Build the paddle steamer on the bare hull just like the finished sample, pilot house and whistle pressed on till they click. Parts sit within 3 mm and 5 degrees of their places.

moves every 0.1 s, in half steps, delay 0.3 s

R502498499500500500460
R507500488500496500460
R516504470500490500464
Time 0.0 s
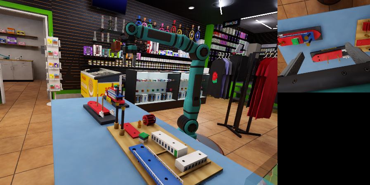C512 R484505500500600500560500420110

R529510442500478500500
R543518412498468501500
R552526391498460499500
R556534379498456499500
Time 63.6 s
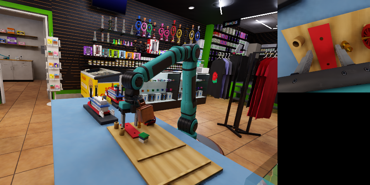C512 R496578414500600500586500551061

hold
hold
R501498502500500500479
hold
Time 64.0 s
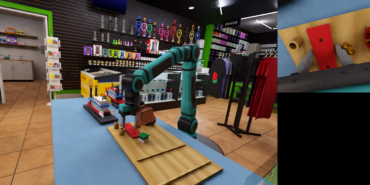C512 R496581414500600500586500552061

hold
hold
R501488502
R499470504
R491440511
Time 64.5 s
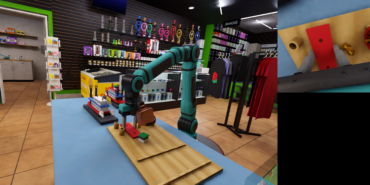C512 R496581414500600500586500552051

R480412523
R463396538500498500500
R447394553
R434402565500496500500
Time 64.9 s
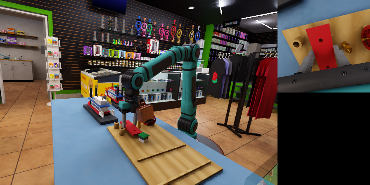C512 R495576415500600500586500552051

R424412574502496499500
R418422582502496499500
R413430586502496499500
R409440589500494500500
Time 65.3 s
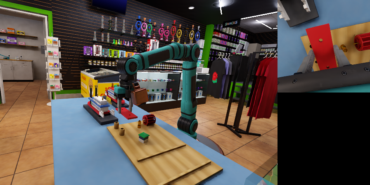C512 R487560423500600500585500553051

R408448591501494502500
R405456595501494502500
R405462595502494501500
R405472595
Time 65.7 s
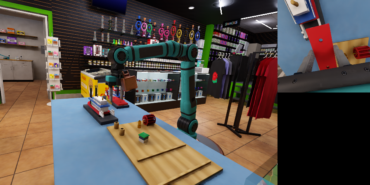C512 R473549436501600500583500555051

R406482592502494501500
R413494586
R422506577501496502500
R440518559
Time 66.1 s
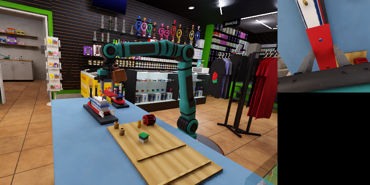C512 R457544451500600500582500558051

R458530541500498500500
R476528526
hold
R497508505
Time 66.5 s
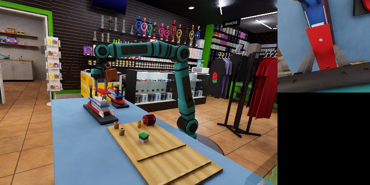C512 R445545463500600500580500560051

hold
hold
hold
hold
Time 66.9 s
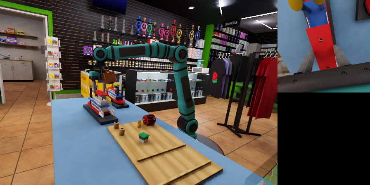C512 R443549465500600500580500560051

hold
R504496499
R506496498
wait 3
R502504499
R501512498501498502500
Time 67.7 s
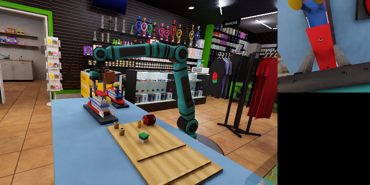C512 R443549465500600500580500560051

R501518498
R502520499
R502522499
R502522501
R502522499
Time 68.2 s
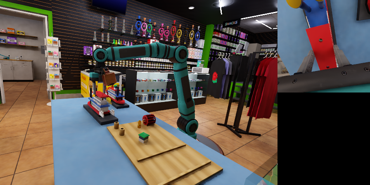C512 R443551464500600500580500560051

R502518499
hold
hold
hold
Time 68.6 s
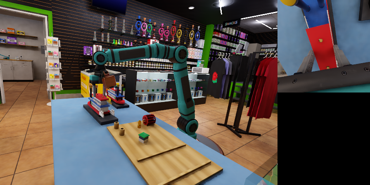C512 R443555465500600500580500561051

hold
R504498499500500500512
hold
hold
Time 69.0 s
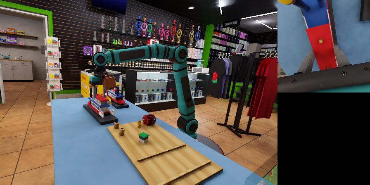C512 R443556464500600500580500561051

R502498501
R502494501
R506484498
R512470490
R532464468500498500500
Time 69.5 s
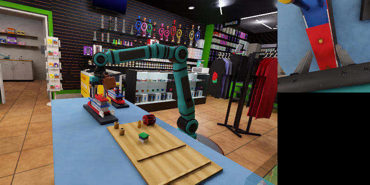C512 R443556464500600500580500561063

R555464440500496500500
R580474416500494500500
R596482399500494500500
R604492393500494500500
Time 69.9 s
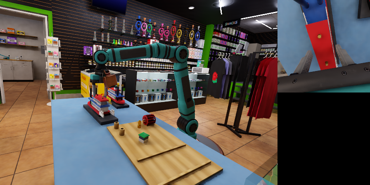C512 R445553462500600500579500561063

R605498390498494501500
R605504390498494501500
R605506390498492499500
R605510390499492498500
